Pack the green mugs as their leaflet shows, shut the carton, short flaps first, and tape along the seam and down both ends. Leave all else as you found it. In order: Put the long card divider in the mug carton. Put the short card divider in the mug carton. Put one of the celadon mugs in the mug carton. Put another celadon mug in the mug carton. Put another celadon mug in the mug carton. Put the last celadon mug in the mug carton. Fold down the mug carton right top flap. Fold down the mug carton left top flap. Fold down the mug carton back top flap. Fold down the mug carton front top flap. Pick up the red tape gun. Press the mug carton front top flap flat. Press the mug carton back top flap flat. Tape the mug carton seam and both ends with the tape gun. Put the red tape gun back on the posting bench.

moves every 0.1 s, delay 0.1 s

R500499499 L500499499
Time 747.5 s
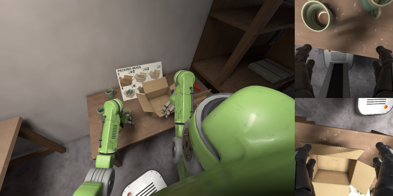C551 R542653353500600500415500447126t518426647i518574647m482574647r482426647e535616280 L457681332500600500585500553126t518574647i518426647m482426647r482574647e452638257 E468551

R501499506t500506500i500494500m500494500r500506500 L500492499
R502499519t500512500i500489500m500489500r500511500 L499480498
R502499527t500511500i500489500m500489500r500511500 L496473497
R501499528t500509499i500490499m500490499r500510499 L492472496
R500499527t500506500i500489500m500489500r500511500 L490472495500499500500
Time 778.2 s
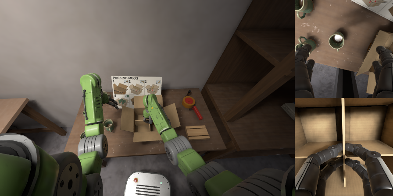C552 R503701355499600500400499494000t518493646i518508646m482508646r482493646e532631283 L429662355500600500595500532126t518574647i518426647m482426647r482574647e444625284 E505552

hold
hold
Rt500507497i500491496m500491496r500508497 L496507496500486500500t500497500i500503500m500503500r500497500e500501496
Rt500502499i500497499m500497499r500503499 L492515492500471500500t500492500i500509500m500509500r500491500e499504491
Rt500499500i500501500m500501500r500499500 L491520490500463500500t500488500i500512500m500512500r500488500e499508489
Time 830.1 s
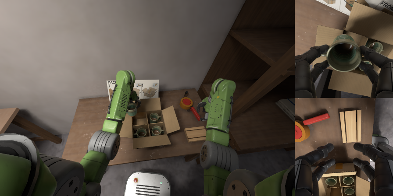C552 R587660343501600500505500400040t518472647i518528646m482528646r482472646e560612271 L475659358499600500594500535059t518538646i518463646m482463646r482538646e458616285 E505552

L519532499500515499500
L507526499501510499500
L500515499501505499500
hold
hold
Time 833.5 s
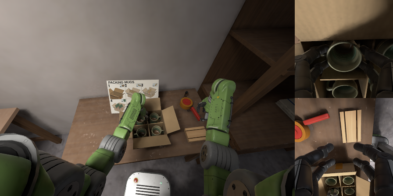C552 R587660342501600500505500400040t518472647i518528646m482528646r482472646e560612271 L485702358500600500600500506060t518539646i518462646m482463646r482538647e461631285 E505552

L499500498t500502500i500498500m500499500r500502500
Li500499500m500499500r500501500
L499499499
L499494499
L499487499
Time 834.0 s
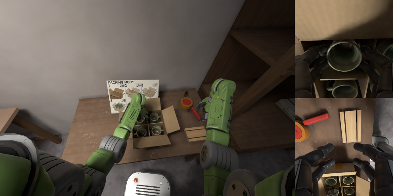C552 R587660342501600500505500400040t518472647i518528646m482528646r482472646e560612271 L485702358500600500600500506065t518541646i518460647m482461646r482540647e461631284 E505552

L500481499
L500479499m500499500
L500486499t500499500
L499495499
hold
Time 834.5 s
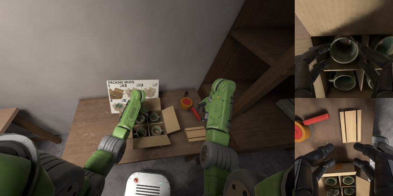C552 R587660343501600500505500400040t518472647i518528646m482528646r482472646e560612271 L485694358500600501600500506065t518541646i518460647m482460646r482540647e461629284 E505552

hold
R490507498500499504500 L499487499t500503500i500497500m500497500r500503500
R479515496499498509500 L499473499t500508500i500491500m500491500r500508500
R467525494499497514500 L495459499t500510500i500489500m500489500r500510500
R461531494499497518500 L487452498500500498500m500492500
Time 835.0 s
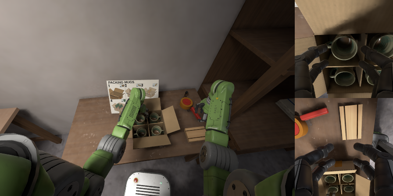C552 R583663342494600499507500400040t518472647i518528646m482528646r482472646e560613271 L485689358500600500600500506070t518544647i518457647m482457647r482543647e461628284 E505552

R460534494498497519500 L470455496500499490500
R464534494498497517500 L453464495501497482500
R470532495500498511500 L441478493501497478500
R477530496 L438489493501497478500
R484527497 L448502494501497480500
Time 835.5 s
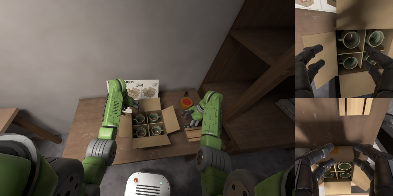C552 R564680340467594495512499401040t518472647i518528646m482528646r482472646e558621270 L468669356522598503597478509086t518551647i518449647m482449647r482550647e451624279 E505552

R490524498 L463513496501498484500
R495514499500500501500 L485524498501499491500
R499505499 L502528499
L511528500500500500500
L511523500
